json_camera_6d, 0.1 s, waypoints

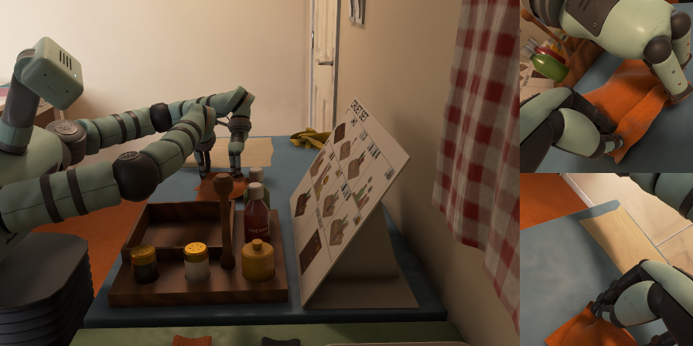R -155 2 1228, 2 93 37, -1 -37 93, 0, tips 10 38 103, 18 37 103, 2 45 107. L -66 0 1227, 2 93 37, 0 -37 93, 0, tips 14 -32 105, 16 -44 106, 4 -41 105. Base. Camera 482, -2 -93 -37
{"right": {"position": [-0.155, 0.002, 1.228], "rotation": [-1.000, 0.023, 0.001, -0.008, -0.369, 0.929], "gripper": 0.000, "thumb": [0.010, 0.038, 0.103], "index": [0.018, 0.037, 0.103], "middle": [0.002, 0.045, 0.107]}, "left": {"position": [-0.066, 0.000, 1.227], "rotation": [-1.000, 0.020, 0.005, -0.002, -0.373, 0.928], "gripper": 0.000, "thumb": [0.014, -0.032, 0.105], "index": [0.016, -0.044, 0.106], "middle": [0.004, -0.041, 0.105]}, "base": [0.000, 0.000, 0.000]}

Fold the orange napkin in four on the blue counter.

{"right": {"position": [-0.155, 0.002, 1.229], "rotation": [-1.000, 0.027, 0.002, -0.008, -0.374, 0.928], "gripper": 0.000, "thumb": [0.015, 0.056, 0.095], "index": [0.016, 0.029, 0.100], "middle": [0.004, 0.034, 0.101]}, "left": {"position": [-0.066, 0.000, 1.227], "rotation": [-1.000, 0.020, 0.005, -0.003, -0.373, 0.928], "gripper": 0.000, "thumb": [0.015, -0.053, 0.096], "index": [0.016, -0.029, 0.099], "middle": [0.004, -0.036, 0.102]}, "base": [0.000, 0.000, 0.000]}
